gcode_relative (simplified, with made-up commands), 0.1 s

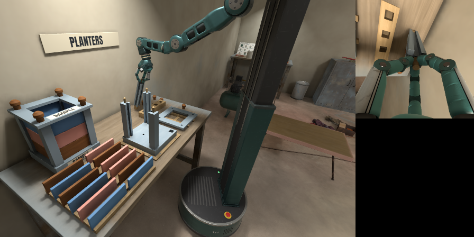R 582 -255 1022, 31 -17 -94, 77 -54 35, 4, tips 0 -11 151, 12 7 151, -7 4 151. Base. Camera 301 893 1398, 1 -87 -50, -100 -5 6

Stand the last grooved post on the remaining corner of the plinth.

G91 G1 X-0.8 Y10.9 Z-0.4 A1.6 B-2.3 C-7.4 S31.6
